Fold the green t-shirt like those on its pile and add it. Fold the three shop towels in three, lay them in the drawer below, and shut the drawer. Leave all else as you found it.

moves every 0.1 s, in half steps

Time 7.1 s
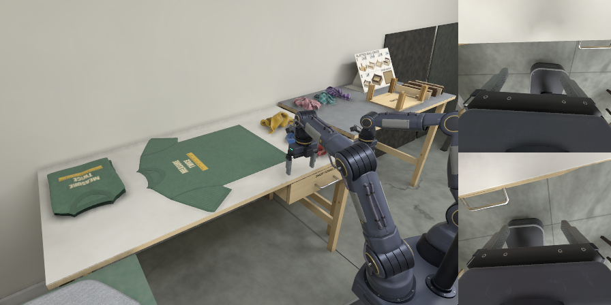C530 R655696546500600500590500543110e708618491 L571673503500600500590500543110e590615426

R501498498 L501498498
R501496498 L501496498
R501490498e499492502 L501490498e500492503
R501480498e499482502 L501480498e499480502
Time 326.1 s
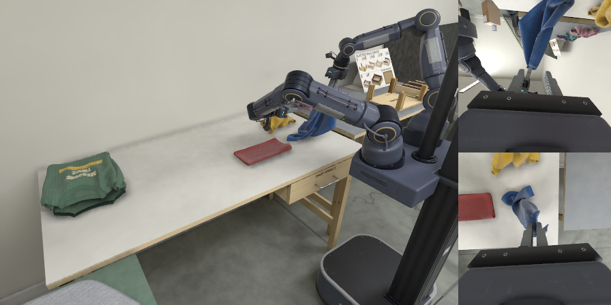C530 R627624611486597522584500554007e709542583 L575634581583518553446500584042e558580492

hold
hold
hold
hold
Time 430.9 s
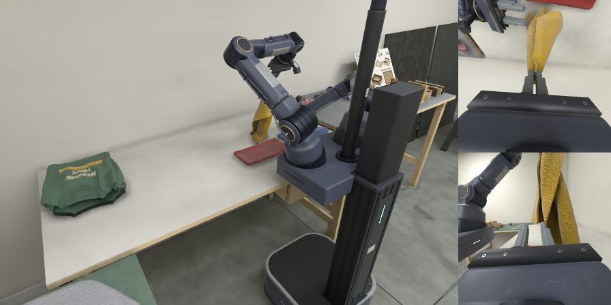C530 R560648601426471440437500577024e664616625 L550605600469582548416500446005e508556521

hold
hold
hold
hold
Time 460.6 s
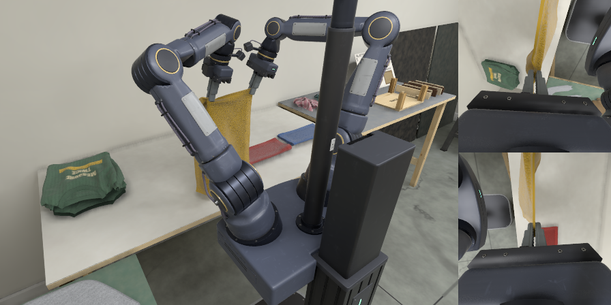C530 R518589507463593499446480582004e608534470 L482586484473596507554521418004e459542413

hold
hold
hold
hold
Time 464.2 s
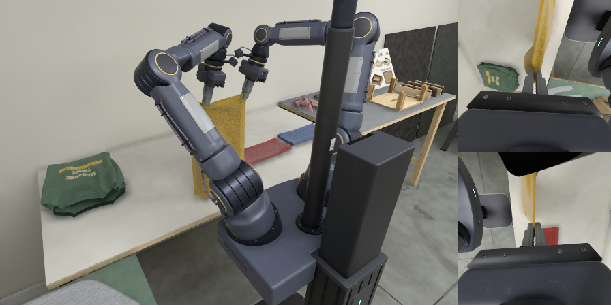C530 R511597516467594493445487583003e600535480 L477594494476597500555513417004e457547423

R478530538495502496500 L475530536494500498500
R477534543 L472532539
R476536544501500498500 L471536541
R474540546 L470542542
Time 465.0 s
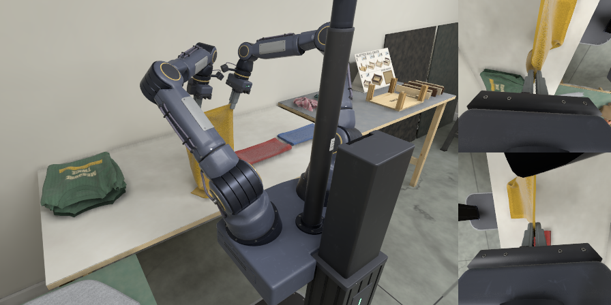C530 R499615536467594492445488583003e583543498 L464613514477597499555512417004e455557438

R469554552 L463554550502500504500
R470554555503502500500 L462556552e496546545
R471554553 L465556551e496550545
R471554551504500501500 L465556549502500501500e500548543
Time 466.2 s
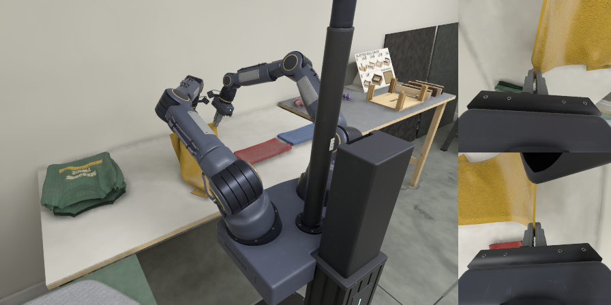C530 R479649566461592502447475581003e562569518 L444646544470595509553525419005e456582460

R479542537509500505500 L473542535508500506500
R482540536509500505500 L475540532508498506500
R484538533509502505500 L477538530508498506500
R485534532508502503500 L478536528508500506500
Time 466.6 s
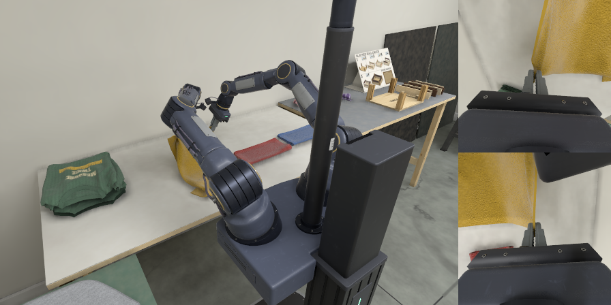C530 R474657573457590507448469580003e557577521 L439655552467593514553530421005e458590465

R485532529508500503500 L480534525508500506500
R486532527508500503500 L480532522505500506500
R489530524508500503500 L481528521505500506500
R490526523506500502500 L482526519506500505500
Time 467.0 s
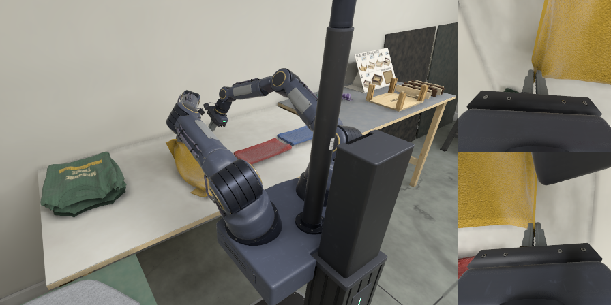C530 R470664579455589511449464578003e554585523 L436662557464592518552535422005e461597468

R492520519506500502500 L485522516505500504500
R496512512 L489512507
hold
hold
hold
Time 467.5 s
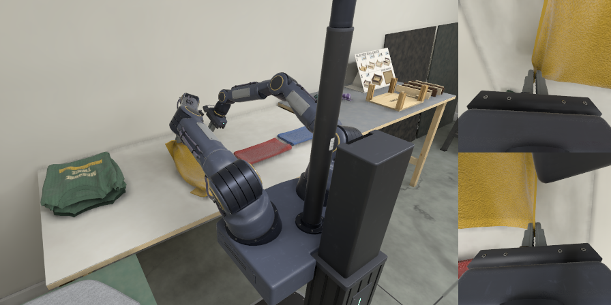C530 R469666581454588512449463577003e552589524 L434664559464591519551537422005e463600470

L497500498500500503510
L498500499500500503508
hold
L502498497502500501506
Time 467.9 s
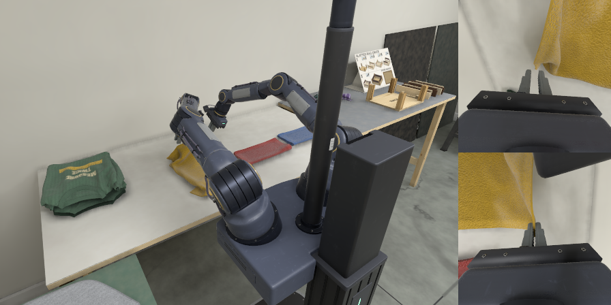C530 R469667581454588513449463577003e552589524 L434665559463591519551537422013e463601470

R501496496
R499496494 L501498498500500500514
R499496494 L501498498501500498500
R501496496 L502496497502500497508
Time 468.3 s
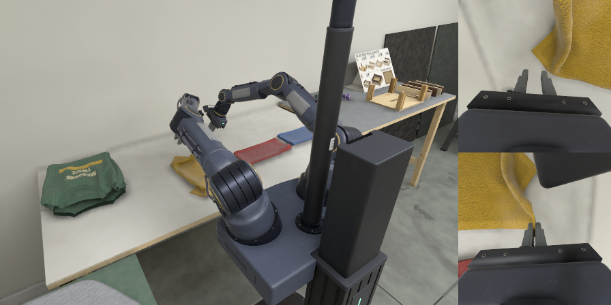C530 R469666581455588513449463577003e552589524 L434665560463591520551537423029e463601470

R502494494 L497490490502502494500
R502494494501502498500 L494484488505502491503
R502492491501502496500 L489478481506502489500e461488475
R503488490501502493500 L486474476507502488503
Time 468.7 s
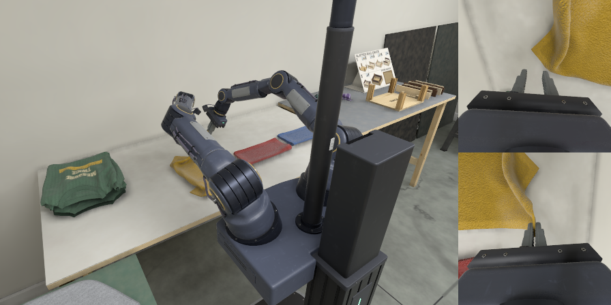C530 R470665580457589513449463578003e552587523 L432661557470592523552536423035e457598466

R505480487502502491500 L482470471505502487500
R508474483502502491500 L481470470505504487500
R509466482502502491500 L483474469508504483500
R510460477502502491500 L485478468510504477500
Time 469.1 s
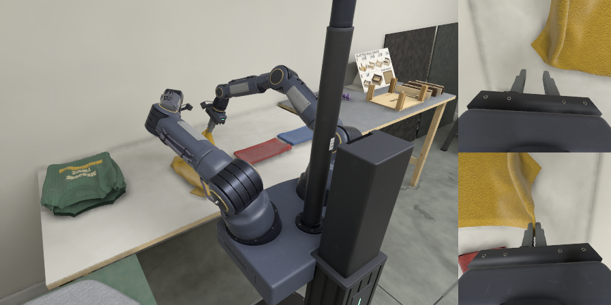C530 R471659576463592515448466578003e551581520 L428656551481594529555534424035e447592457

R510454475502502491500 L484482465511506473500
R511448473502502491500 L484480459512506471500
R512444469502502491500 L484480455515506471500
R515438468502502491500 L483480451515508468500
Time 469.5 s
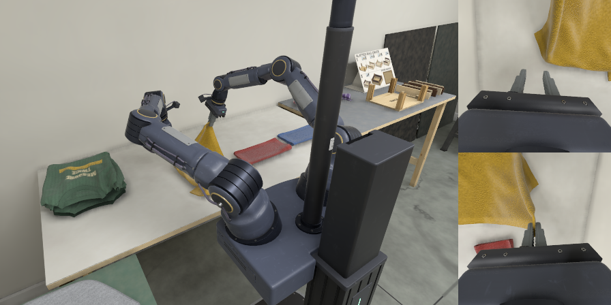C530 R473648570469594517447468579003e551571515 L425652542503592539558530424035e435592443

R514436465500502490500 L482480448515508468500
R515436464500502490500 L485480445515506468500e455532432
R515434464503502490500 L487480445516506467500
R515434464503502490500 L490482444514508465500
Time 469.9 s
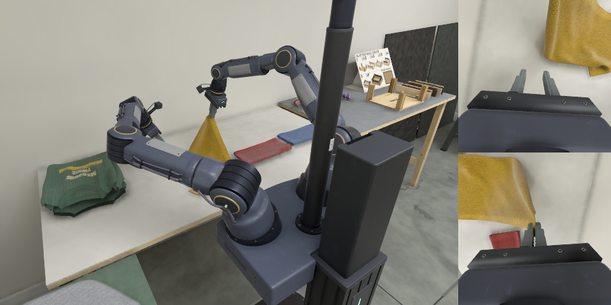C530 R476634563476595519446471579003e553561508 L421648530527583549561524424035e425597427

R514436465500502490500 L493484447513508467500
R514440465500502490500 L497486449515508468500
R516442467502502491500 L503486451515508468500
R515446468502502491500 L509488456515506468500
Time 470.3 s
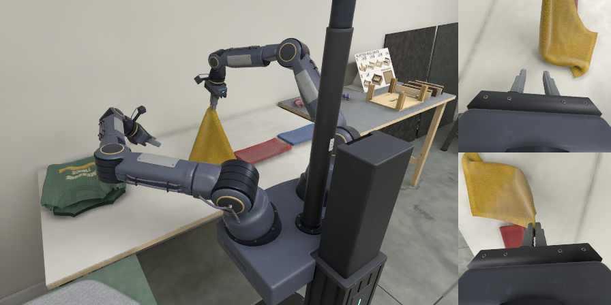C530 R479622557483596520445473579003e554554502 L420645520546570554561519423035e420605414

R513448470500502490500 L514490463513506470500
R513450470500502490500 L519492466512506471500
R515452468502502491500 L522492469510506475500
R515450468502502491500 L521492470510506477500
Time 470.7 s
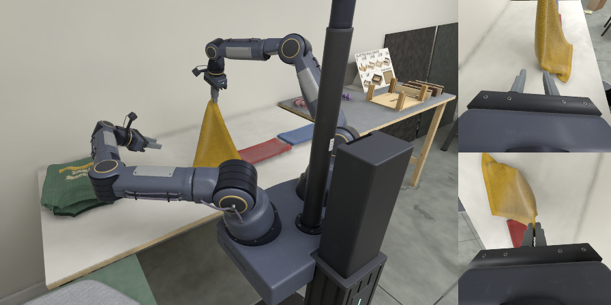C530 R482610549491597522445477580003e555550497 L424643512563552558562512422035e419613406

R515452468502502491500 L522492472510506477500
R513454470502504491500 L521494473509504479500
R512454471501502493500 L520494475510504480500
R514454473501502493500 L519494472510504480500e502540478
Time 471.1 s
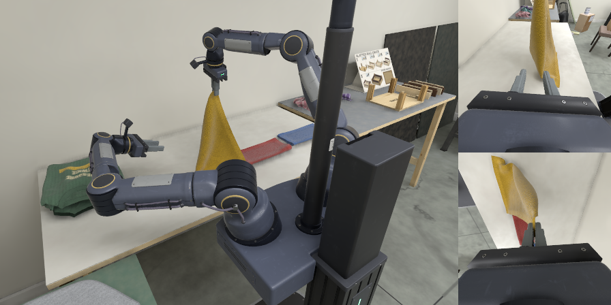C530 R484600543497597523445479581003e555547492 L428642506572536559561509421035e418620400

R514456473501502493500 L518494474508504481500e504540482
R512458471501502493500 L520492475508504481500
R514460473501502493500 L518494476509506482500
R512460471502502491500 L517494475509506482500
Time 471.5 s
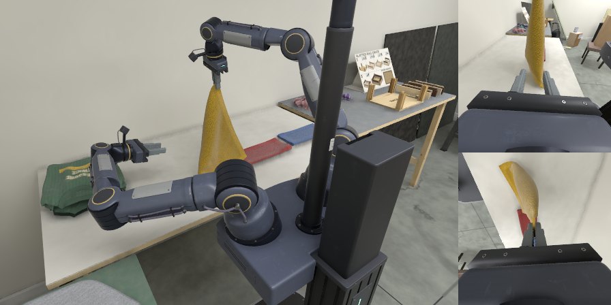C530 R486591537503597524445481582003e555545488 L432641501578521558559505419035e419628396

R512462474502502491500 L516494477508504483500
R512464474501502493500 L517494478508504483500
R511466476499502494500 L516494480507504485500
R511466476501500496500 L516494480507502485500
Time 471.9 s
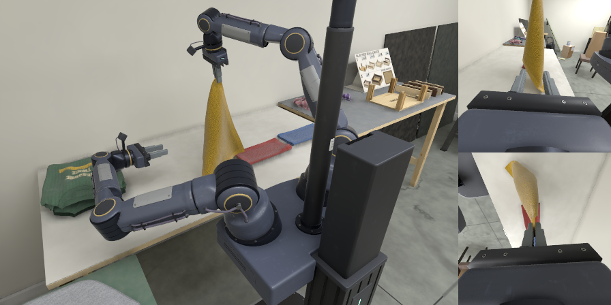C530 R488584532508597525446484582003e553544485 L435640497582508557557503418035e421634392

R510468477501500496500 L513494480507502485500
R510470477501502493500 L515494481505504487500
R510474480 L514494483506504489500
R509474482501502496500 L512496484506502489500
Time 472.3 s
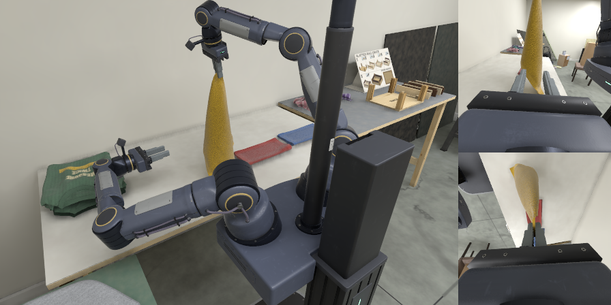C530 R490577527512596525446485583003e552543482 L437640493583497556556501417035e422639389

R511474483501502496500 L511494486506502489500
R509480485501500496500 L510496487505502491500
R507488491 L507498491502502494500
hold
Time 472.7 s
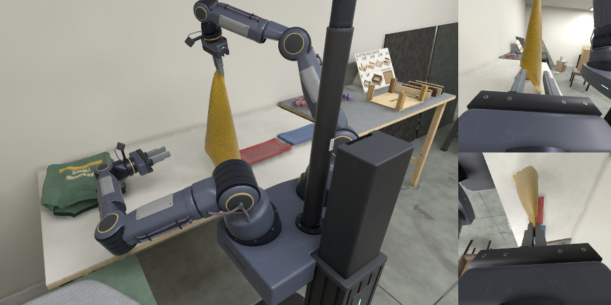C530 R491574525514596526445486583003e551543481 L438639490583491555555500416035e424642388

R504498498
hold
hold
hold
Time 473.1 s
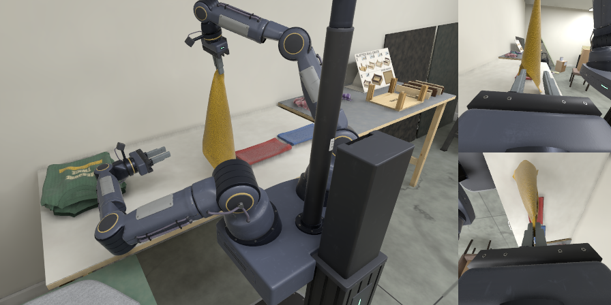C530 R491574525514596526445486583003e551543481 L438639491583491554555500416035e424642388

R504498501 L504498501
L506498502
hold
R506500499
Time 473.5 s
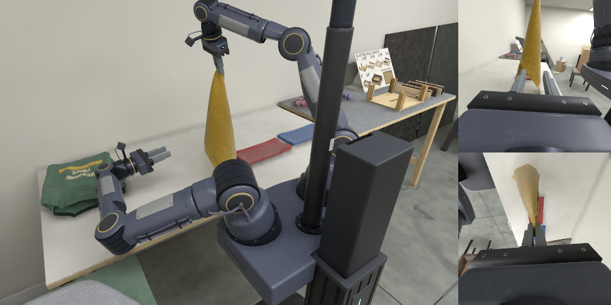C530 R491574525514596526445486583003e551543481 L439639491583491554555500416035e424642388

hold
hold
hold
hold
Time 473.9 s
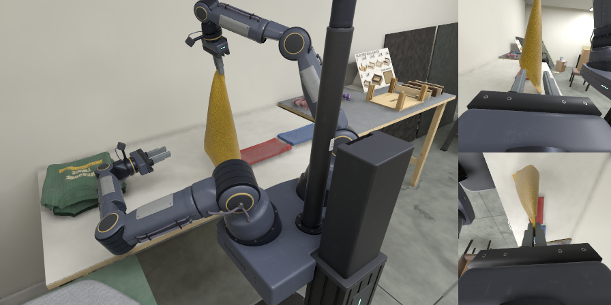C530 R491574525514596526445486583003e551543481 L439639491583491554555500416035e424642388

hold
hold
hold
hold
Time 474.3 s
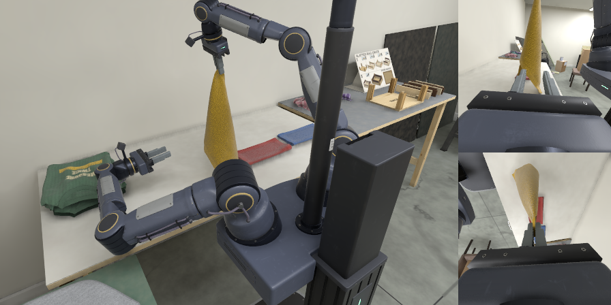C530 R491574525514596526445486583003e551543481 L439639491583491554555500416035e424642388

hold
hold
hold
hold
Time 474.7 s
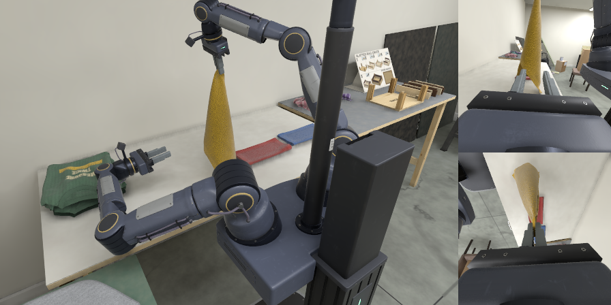C530 R491574525514596526445486583003e551543481 L439639491583491554555500416035e424642388

hold
hold
hold
hold
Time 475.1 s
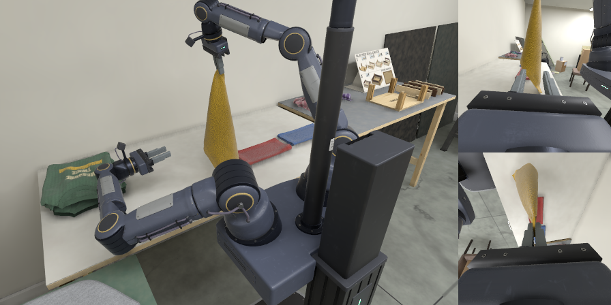C530 R491574525514596526445486583003e551543481 L439639491583491554555500416035e424642388

hold
hold
hold
hold
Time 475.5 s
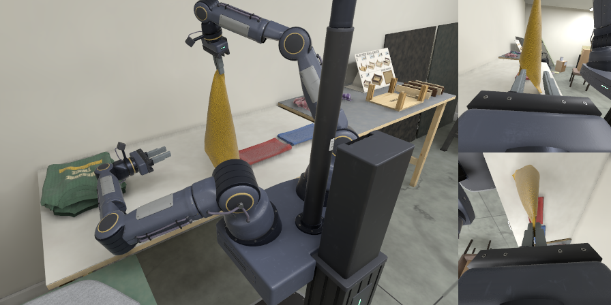C530 R491574525514596526445486583003e551543481 L439639491583491554555500416035e424642388

hold
hold
hold
hold
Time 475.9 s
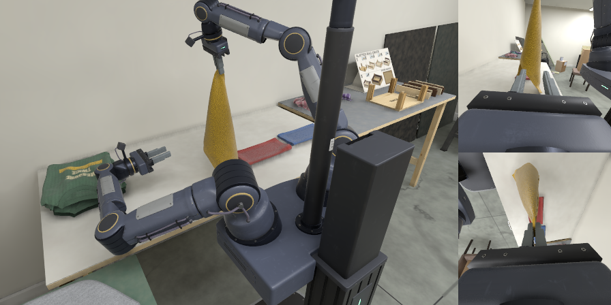C530 R491574525514596526445486583003e551543481 L439639491583491554555500416035e424642388

hold
hold
hold
hold
